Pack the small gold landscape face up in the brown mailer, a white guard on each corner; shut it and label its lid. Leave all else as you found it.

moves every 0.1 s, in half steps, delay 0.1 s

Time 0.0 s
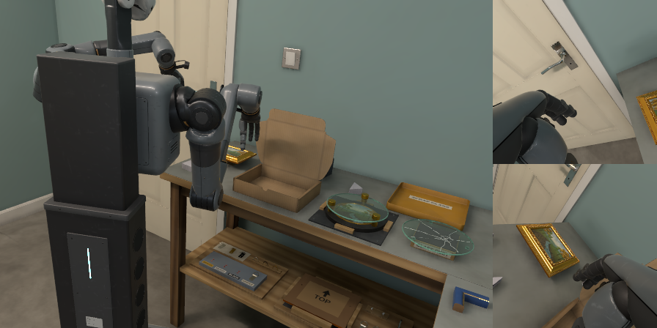C521 R510612591500600499513501599096t517487622i529606624m506607625r482607621e483634522 L437589646499600500486500401096t517513622i529394623m506393625r482393621e350549592

hold
R508486500503502497500e491496515
R521466501511506493500e465488542
R521466501509506494500e460486545
R508484500503504497500
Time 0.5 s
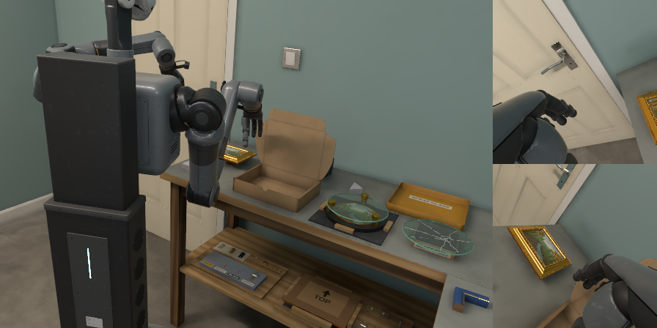C521 R513608591502600504516496599096t517487622i529606623m506607625r482607621e480632526 L437589646499600500486500401096t517513622i529394623m506393625r482393621e350549592

hold
hold
hold
hold
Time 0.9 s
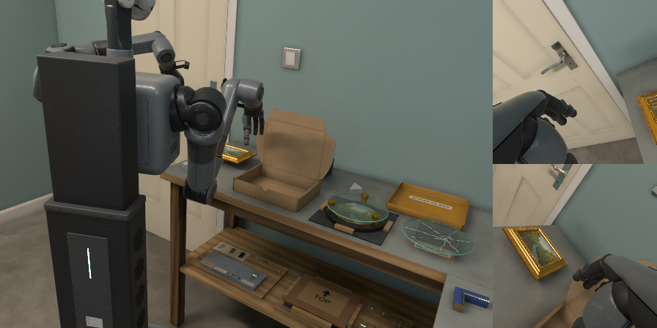C521 R514607591503600504517495599096t517487622i529606623m506607625r482607621e478631529 L437589646499600500486500401096t517513622i529394623m506393625r482393621e350549592

R502500500
R521502493500508502500e514502497
R546504484500516502500e534506487
R568508476500524502500e559510471
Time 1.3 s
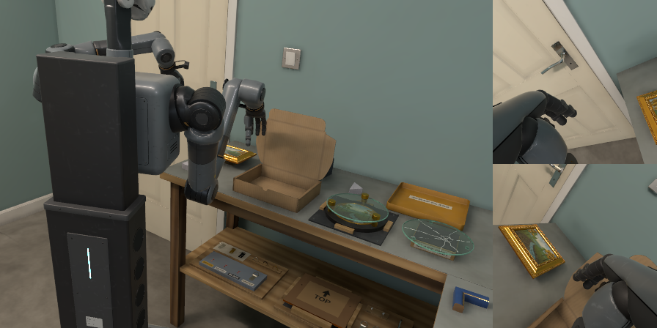C521 R517607590503600504521495598096t517487622i529606623m506607625r482607621e479632529 L437589647499600500486500401096t517513622i529394623m506393625r482393621e350549592

R583508470499530502500e577508455
R588504463500532502500e583504444
R588500455502532500500e575500437
R582496448503528497500e548498453
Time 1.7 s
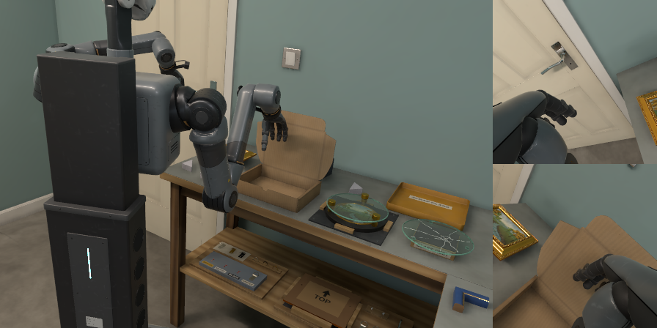C521 R535608583502600503542496591096t517487622i529606623m506607625r482607621e494633520 L437589647499600500486500401096t517513622i529394623m506393625r482393621e350549592

R581490444505524497500e527498468
R576488443505522497500e528496464
R576490441505522495500e528496464
R578488441505522495500e519496477
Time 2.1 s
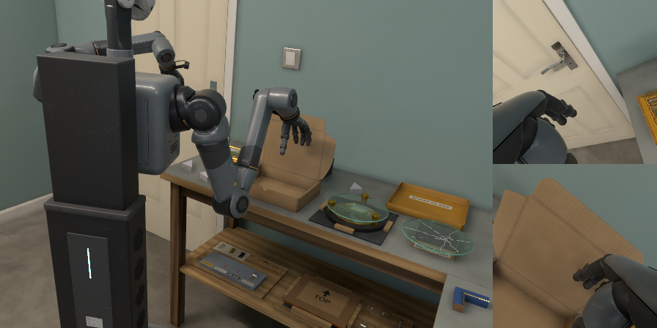C521 R553606571505600506558492581096t517487622i529606623m506607625r482607621e503632511 L437589647499600500486500401096t517513622i529394623m506393625r482393621e350549592

R578488441505522495500
R578488441505522495500
R576490441503522495500
R576488441503522495500
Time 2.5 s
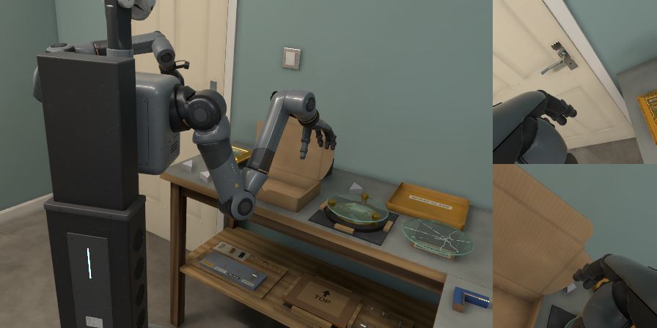C521 R570604558510599509570487570096t517487622i529606623m506607625r482607621e507631507 L437589646499600500486500401096t517513622i529394623m506393625r482393621e350549592

R578488441505524495500
R576488441505522495500
R570490445505520495500
R556492459503516495500
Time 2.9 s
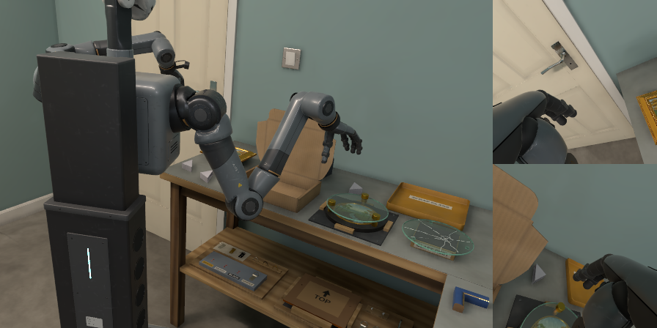C521 R587601545514598510580482557096t517487622i529606623m506607625r482607621e512629505 L437589646499600500486500401096t517513622i529394623m506393625r482393621e350549592

R538494472501512496500
R519496485
R505500495
R500500500
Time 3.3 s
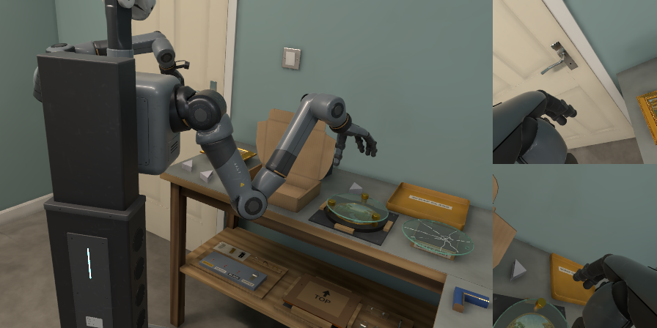C521 R594600539517598511584480551096t517487622i529606623m506607625r482607621e515627504 L437589646499600500486500401096t517513622i529394623m506393625r482393621e350549592

hold
B501500499
B506500492
B517500477
R500502502500502500500 L503502503 B529499460
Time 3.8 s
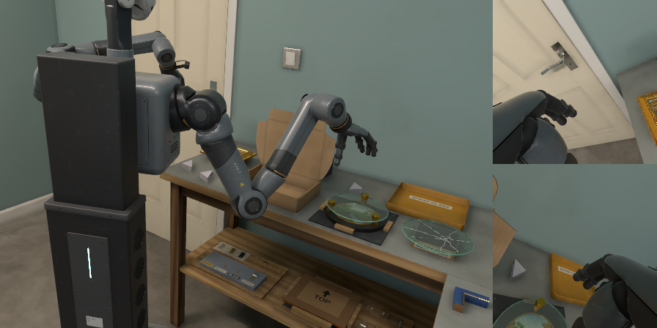C521 R594600539518598510584480551096t517487622i529606623m506607625r482607621e516627504 L438589647499600500486500401096t517513622i529394623m506393625r482393621e350549593

B538498446
R505506505 B545497437
L504500501 B551497432
R501500498 B552497432
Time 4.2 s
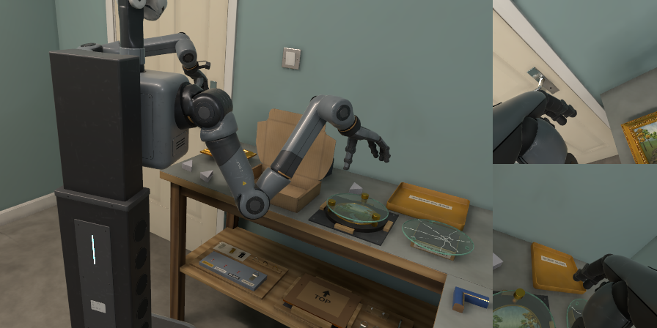C521 R602600528519598507591480537096t517487622i529606623m506607625r482607621e519628505 L464589659499600500471500404096t517513622i529394623m506393625r482393621e369549618

L502500500 B549497436
B544497441
B536498451
B526499466
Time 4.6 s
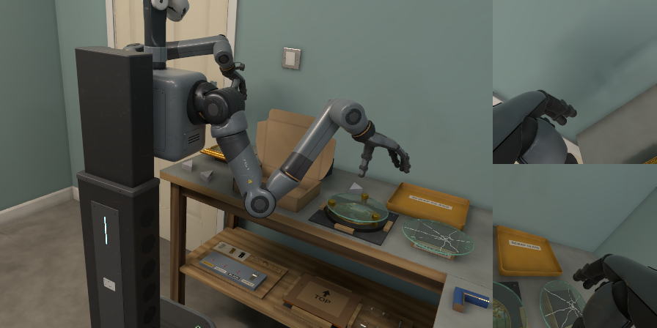C521 R611600513520598503596480518096t517487622i529606623m506607625r482607621e524628507 L502590669499600500452500412096t517513622i529394623m506393625r482393621e401549648

R497498497 L493496496 B515499482
R496496499 L491496498
R494496500 L492496500
hold
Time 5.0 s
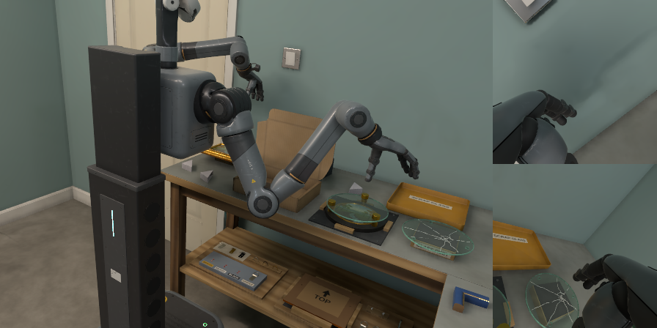C521 R614601508520598502597480511096t517487622i529606623m506607625r482607621e526628508 L515590671499600500446499416096t517513622i529394623m506393625r482393621e413549657

R500500500 L500500498
hold
hold
hold
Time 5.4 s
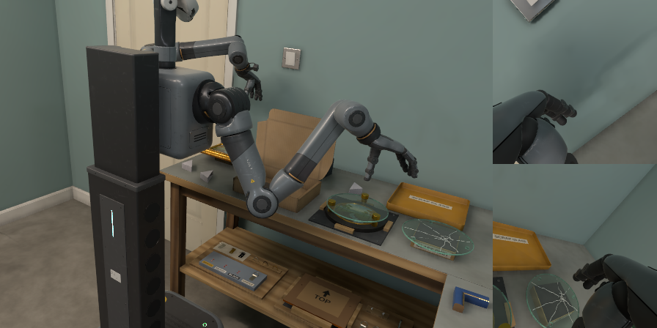C521 R613600508520598502597480511096t517487622i529606623m506607625r482607621e526628508 L514589670499600500447500416096t517513622i529394623m506393625r482393621e412549656

hold
B500500500
Lm500512501r501507501
Lm500543489r503532498
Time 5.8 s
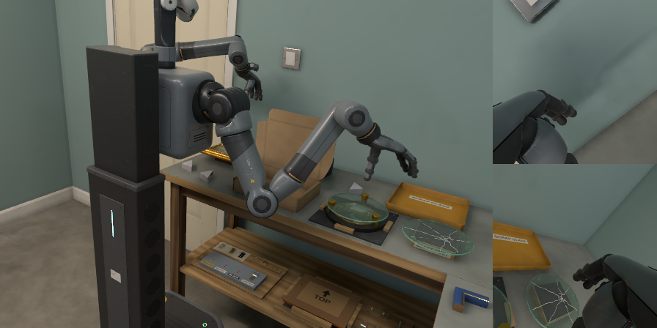C521 R613600508520598502597480511096t517487622i529606623m506607625r482607621e526628508 L514589670499600500446500416096t517513622i529394623m506393625r482393621e412549656

Li500501500m500559465r505561475
Lm500545456r504557450
Lm500521466r502532453
hold
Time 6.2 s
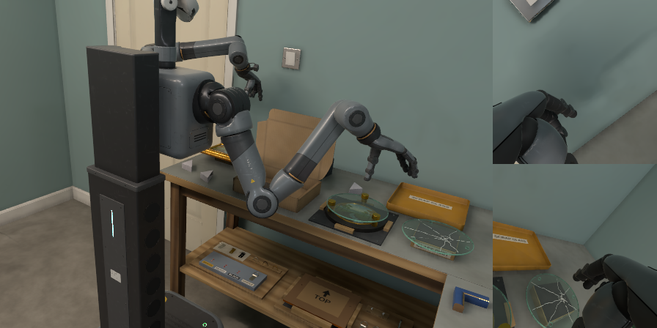C521 R613600508520598502597480511096t517487622i529606623m506607625r482607621e526628508 L514589670499600500446500416073t517513622i529395624m506451594r487453597e412549656

Lm500502493r500501492
Lm500500495r500500495
L501500496496500499500i500503501r500499496
L503498489488498495500t500497501i499506502m500500497r500499497
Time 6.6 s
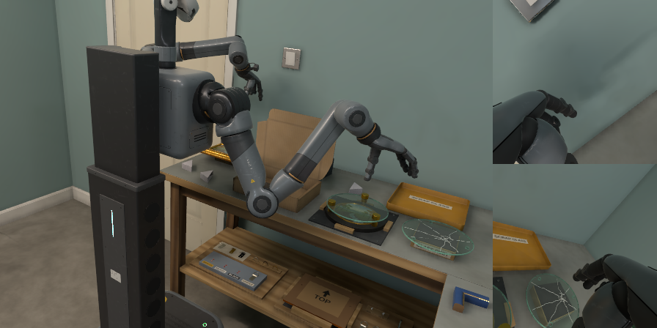C521 R613600508520598502597480511096t517487622i529606623m506607625r482607621e526628508 L514589670499600500446500416071t517513622i529395624m506456577r487461570e412549656

L509496477477494489500t500498500i500503501m500500499
L513494462463492483500t500497501i500502501
L516494450451490478500
L519490444444486475500i500499500
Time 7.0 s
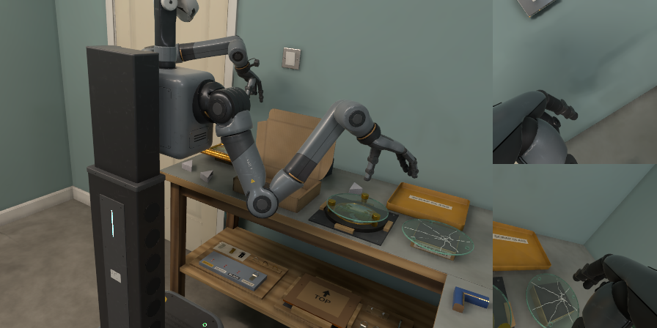C521 R613600508520598502597480511096t517487622i529606623m506607625r482607621e526628508 L516588664507598483449489415066t517510623i529399625m506456574r487460567e411552657

L521486439438484477500
L523480438437480479500
L524476440434476484500
L522472443435476488500
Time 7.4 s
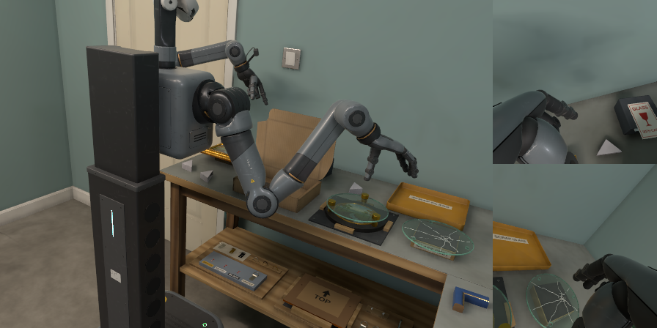C521 R613600508520598502597480511096t517487622i529606623m506607625r482607621e526628508 L521585650528578445456459420066t517510623i529398625m506456574r487460567e411561657

L522468443436476492500
L523468445434474494500
L524470448435472496500
L524476457435472498500
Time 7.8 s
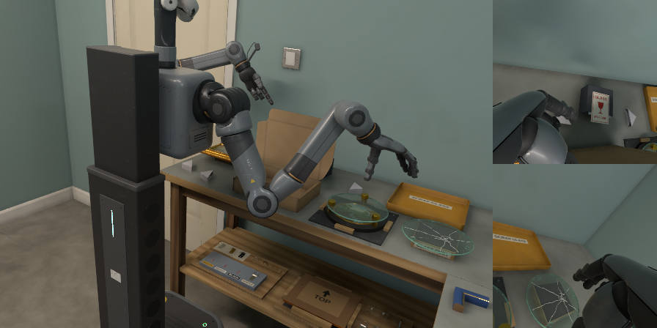C521 R613600508520598502597480511096t517487622i529606623m506607625r482607621e526628508 L527576636546542422466427441066t517510623i529398625m506456574r487460567e413569656

L525478467436470502500
L526484479438470508500
L526486489439468512500
L527488493439468513500
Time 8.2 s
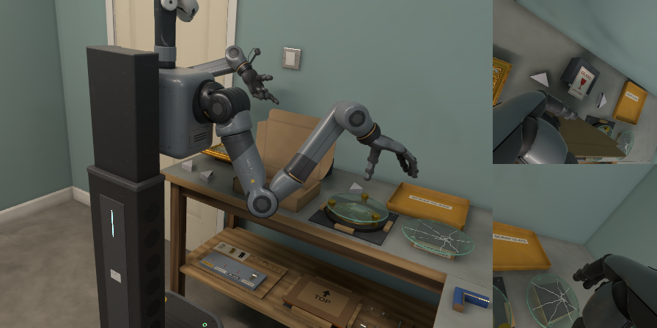C521 R613600508520598502597480511096t517487622i529606623m506607625r482607621e526628508 L533570629564505423478406475066t517510623i529398625m506456574r487460567e415577655

L528488495440468515500
L528490495440468515500
L528494495440468515500
L526500497440468517500
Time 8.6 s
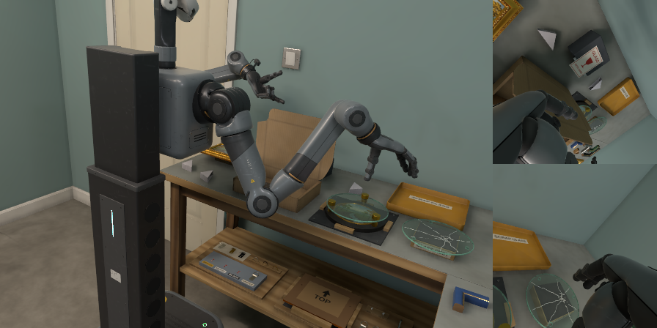C521 R613600508520598502597480511096t517487622i529606623m506607625r482607621e526628508 L540567628581482445490402517066t517510623i529398625m506456574r487460567e417582653

L522512505441466521500
L521526509444464523500
L519538512444464525500
L518544514445466527500
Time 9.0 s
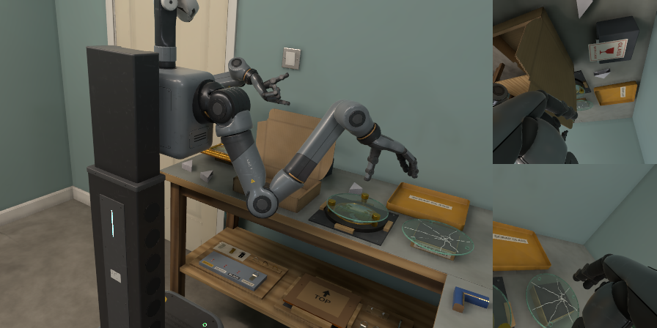C521 R613600508520598502597480511096t517487622i529606623m506607625r482607621e526628508 L546569630595478478494417556066t517510623i529398625m506456574r487460567e417585652

L519548516445466528500
L519546518447466528500
L517548516447464528500
L512554515446464530500
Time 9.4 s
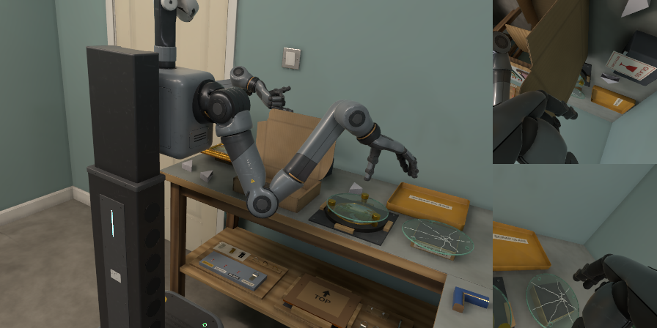C521 R613600508520598502597480511096t517487622i529606623m506607625r482607621e526628508 L551580634599496509490445583066t517510623i529398625m506456574r487460567e418585652

L507562513448462530500
L502570510450462531500
L497578505451462533500
L492584502451460533500
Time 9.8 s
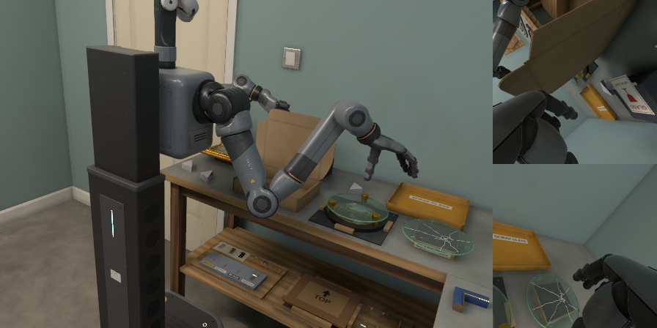C521 R613600508520598502597480511096t517487622i529606623m506607625r482607621e526628508 L552595638591527533473476593066t517510623i529398625m506456574r487460567e418580653

L490588502453458535500
L488590503453460535500
L487592499453460535500
L486596495456458536500
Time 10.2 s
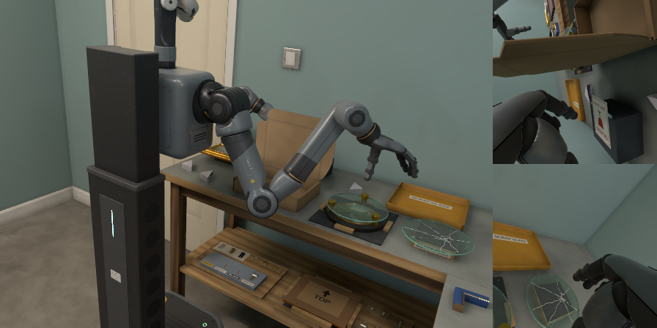C521 R613600508520598502597480511096t517487622i529606623m506607625r482607621e526628508 L550615639568561542448499586066t517510623i529398625m506456574r487460567e422571654

L484592494461460535500
L483582490466466529500
L485568491473472523500
L490546494482480517500
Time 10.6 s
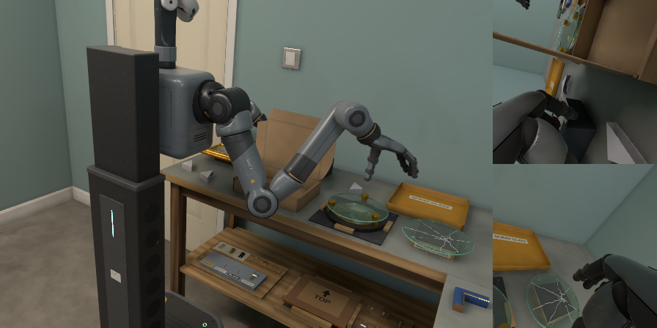C521 R613600508520598502597480511096t517487622i529606623m506607625r482607621e526628508 L545636638538586535425506566066t517510623i529398625m506456574r487460567e429567653

L495524497490490509500
hold
hold
hold
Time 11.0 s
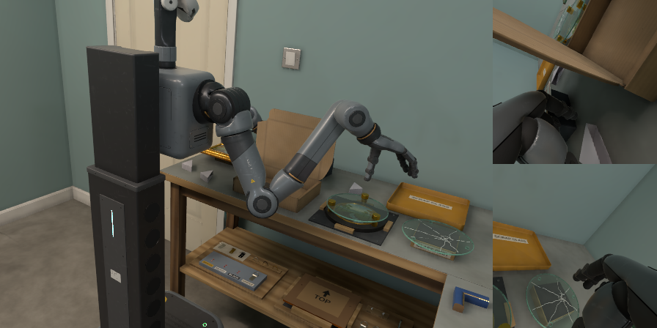C521 R613600508520598502597480511096t517487622i529606623m506607625r482607621e526628508 L543643637527591530419505558066t517510623i529398625m506456574r487460567e432568652

L500518502
L503534503
L503540503500502502500
L503532503
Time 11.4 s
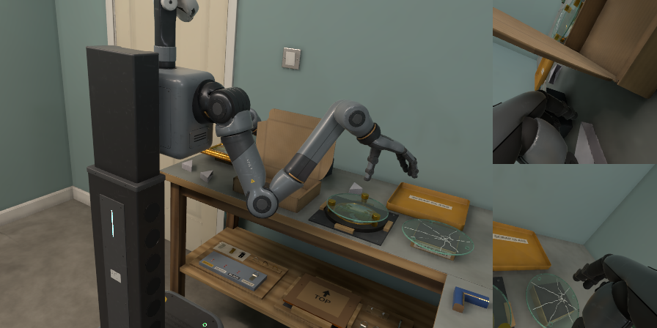C521 R613600508520598502597480511096t517487622i529606623m506607625r482607621e526628508 L544647637527591530419505558066t517510623i529398625m506456574r487460567e432571651

L500520498
hold
hold
hold
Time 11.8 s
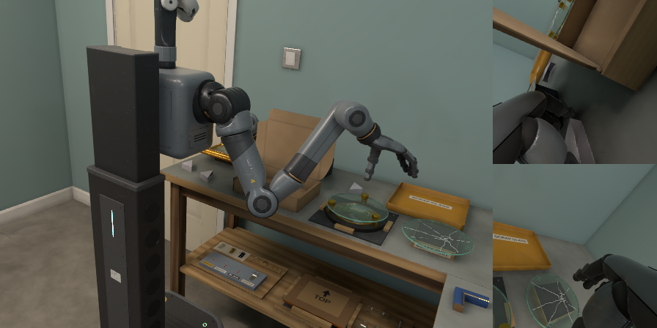C521 R613600508520598502597480511096t517487622i529606623m506607625r482607621e526628508 L544651637527591530419504559066t517510623i529398625m506456574r487460567e433575650

Lt500496501i500502500
Lt500491501i499508500
Lt500487500i499512500
Lt500489500i499511500
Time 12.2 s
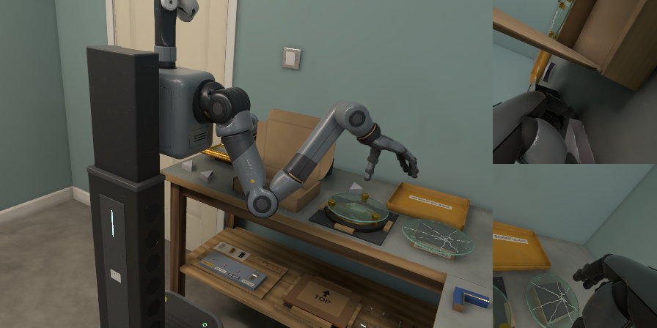C521 R613600508520598502597480511096t517487622i529606623m506607625r482607621e526628508 L544651637527591530419504559056t517503624i528404625m506456574r487460567e433575650

Lt499500500i500501500
Lt500502501i500498501m500500498r500500498
Lr500500497
Lt501495500i500504500m500500497
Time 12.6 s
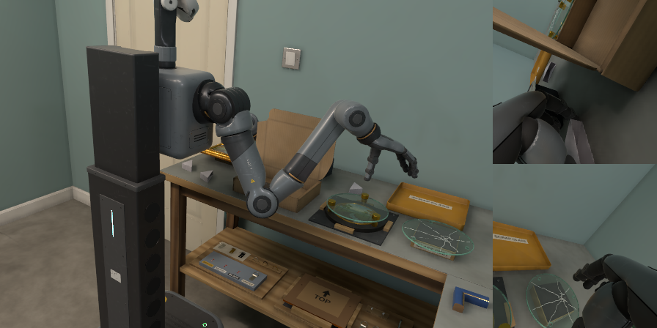C521 R613600508520598502597480511096t517487622i529606623m506607625r482607621e526628508 L544651637527591530419504559053t516501624i528406626m506456573r487460566e433575650

hold
hold
Lt500497500
hold
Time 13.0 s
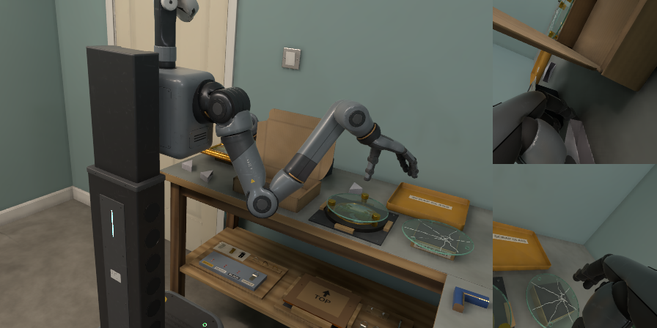C521 R613600508520598502597480511096t517487622i529606623m506607625r482607621e526628508 L544651637527591530419504559050t517499624i528409625m506456571r487460564e433575650

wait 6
L500478500
L499452502499498496500
L496436507497498486500
L491430513494498475500
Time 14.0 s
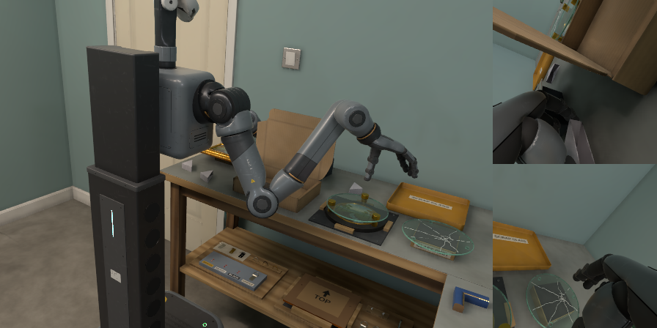C521 R613600508520598502597480511096t517487622i529606623m506607625r482607621e526628508 L544646638528591530419505558049t517499624i528409625m506456571r487460564e432571651

L486422524490494461500
L480420534488490454500
L470424551488480452500
L463432563488470454500
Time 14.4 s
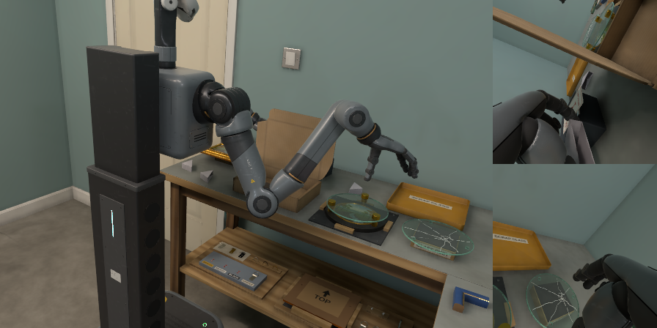C521 R613600508520598502597480511096t517487622i529606623m506607625r482607621e526628508 L542629642549583526421530554049t517498624i528409625m506456571r487460564e416575655

L460452562491468465500
L462472555494468477500
L465486550496470485500
L463494551495468489500
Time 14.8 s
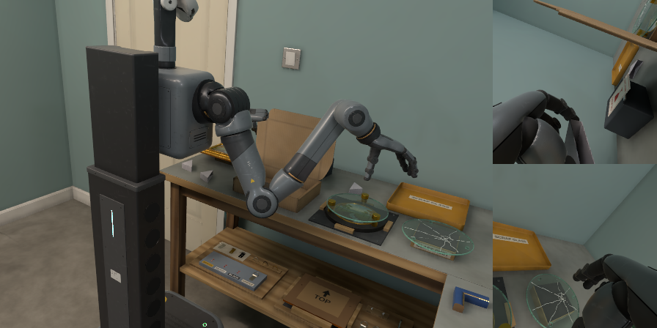C521 R613600508520598502597480511096t517487622i529606623m506607625r482607621e526628508 L534618655563570534422554533049t517498624i528409625m506456571r487460564e401574656

L450508556493464496500
L436520564493458504500e473464501
L429532560492458510500e477462500
Re500498500 L425540554492460517500e479464499
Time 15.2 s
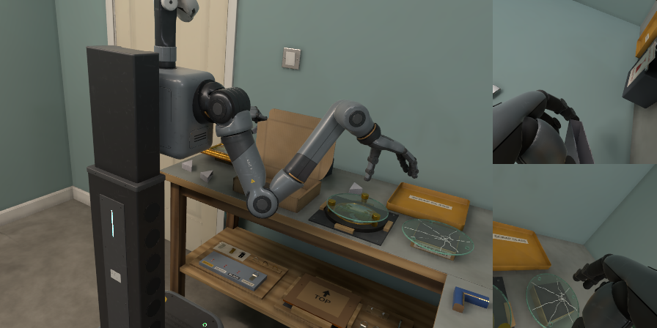C521 R613600508520598502597480511096t517487622i529606623m506607625r482607621e526628508 L523619668554570546419558508049t517498624i528409625m506456571r487460564e396565657

Re500502500 L423542545489466523500e481466497
Re502502501 L421544539489472530500e481464497
L418540533488476534500e480456495
L414536528485480537500e486444493
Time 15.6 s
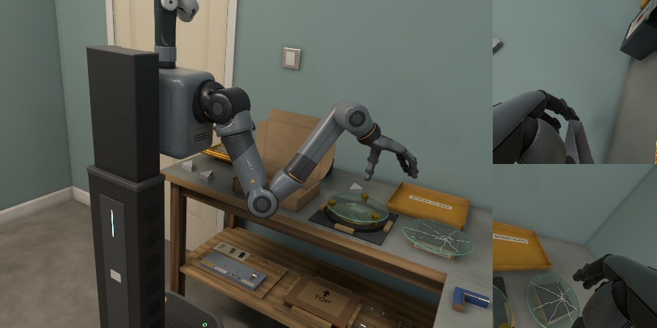C521 R613600508520598502597480511096t517487622i529606623m506607625r482607621e526628508 L505628679529580552412543482049t517498624i528409625m506456571r487460564e391558656

L417524523483488539500
L422512524483494537500
L439508518487498530500
L460502512491498521500t499498500r500499499
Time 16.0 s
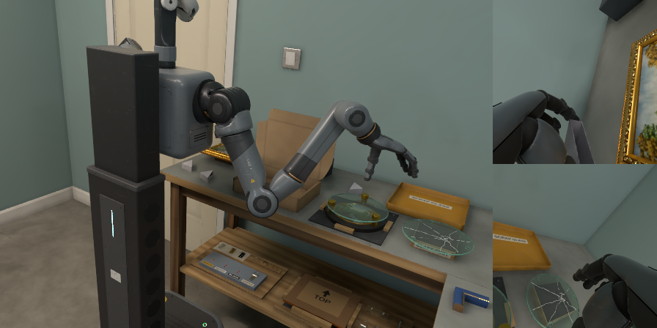C521 R613600508520598502597480511096t517487622i529606623m506607625r482607621e526628508 L486635684500590544406514469049t517498624i528409625m506456571r487460564e387545654

L483500504
L496500501
hold
L500500500
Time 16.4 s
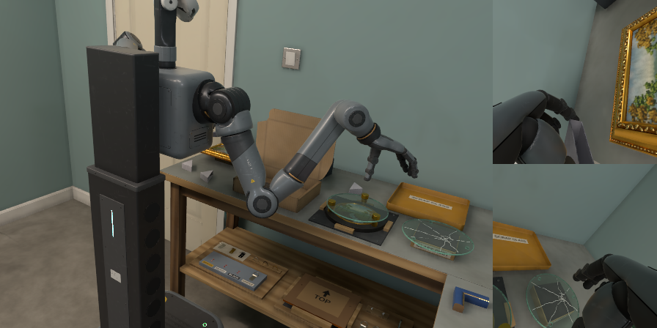C521 R613600508520598502597480511096t517487622i529606623m506607625r482607621e526628508 L480635686491591540405504468049t516498624i528409625m506456571r487459563e387541653

L500504500
L503522497498496500500
L504542493496494501500
L507544486e519522510
